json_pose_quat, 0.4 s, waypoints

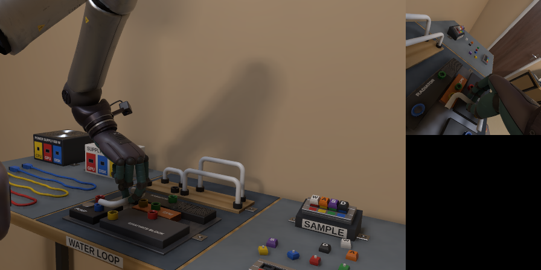R 426 116 62, 2 -5 -100, 29 -95 5, 7, tips 15 33 125, 24 56 125, 6 55 126, -10 41 58, -22 41 53. Camera 20 -558 328, 65 74 -17, 75 -66 4
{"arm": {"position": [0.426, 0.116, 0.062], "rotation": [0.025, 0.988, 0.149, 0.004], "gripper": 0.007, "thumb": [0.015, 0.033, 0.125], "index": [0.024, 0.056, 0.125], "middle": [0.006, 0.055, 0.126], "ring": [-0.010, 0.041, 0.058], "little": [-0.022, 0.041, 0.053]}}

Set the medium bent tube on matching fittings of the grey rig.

{"arm": {"position": [0.426, 0.117, 0.051], "rotation": [0.025, 0.990, 0.141, 0.003], "gripper": 0.000, "thumb": [0.015, 0.043, 0.123], "index": [0.023, 0.054, 0.125], "middle": [0.006, 0.051, 0.124], "ring": [-0.010, 0.042, 0.058], "little": [-0.021, 0.041, 0.053]}}
